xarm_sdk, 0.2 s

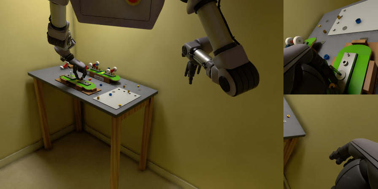R 306 -329 1006, 0 0 -100, 100 0 0, 96, tips 15 -12 123, 26 105 124, 5 106 125, -16 106 122, -40 102 103. L 524 365 847, 0 0 -100, -33 95 0, 8, tips 16 -35 125, 21 -57 125, 5 -58 125, -12 -42 57, -27 -39 52. Base. Camera -693 -130 1348, 90 4 -43, 9 -99 8
right.set_servo_cartesian([306.3, -329.4, 1006.0, -180.0, 0.0, 90.0])
right.set_gripper_position(850)
right.move_thumb(15.0, -12.0, 123.1)
right.move_index(25.9, 105.4, 124.4)
right.move_middle(5.0, 106.3, 125.3)
right.move_ring(-16.1, 106.2, 121.7)
right.move_little(-39.7, 102.0, 103.2)
left.set_servo_cartesian([523.6, 364.8, 847.2, 179.8, -0.1, -161.0])
left.set_gripper_position(66)
left.move_thumb(16.3, -35.2, 124.6)
left.move_index(21.4, -57.3, 124.7)
left.move_middle(5.0, -58.0, 124.8)
left.move_ring(-11.6, -41.8, 57.5)
left.move_little(-27.5, -39.1, 52.3)
base.move(0.0, 0.0, 0.0)

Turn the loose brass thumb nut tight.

right.set_servo_cartesian([306.4, -329.3, 1005.9, -180.0, 0.0, 90.0])
left.set_servo_cartesian([523.7, 364.9, 847.2, 179.9, 0.4, -144.0])
left.set_gripper_position(69)
left.move_thumb(16.3, -35.2, 123.6)
left.move_index(21.3, -57.8, 125.0)
left.move_middle(5.0, -58.9, 125.1)
left.move_ring(-11.6, -41.7, 57.9)
left.move_little(-27.5, -38.1, 52.8)
base.move(0.1, -0.2, 0.0)
